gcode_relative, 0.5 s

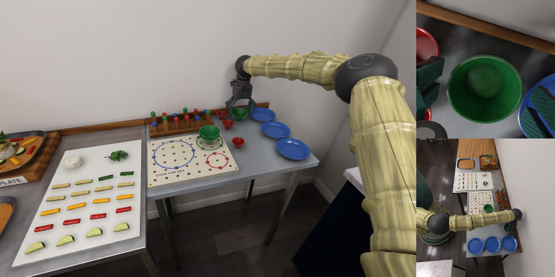R 981 -228 28, 0 0 -100, 17 -99 0, 104. Base. Head -4 39. Camera 136 -7 546, 77 -5 -63, -7 -100 0

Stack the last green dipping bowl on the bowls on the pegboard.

G91 G1 X-0.4 Y0.6 Z-0.8 A0.1 B0.1 C0.0 S82.6
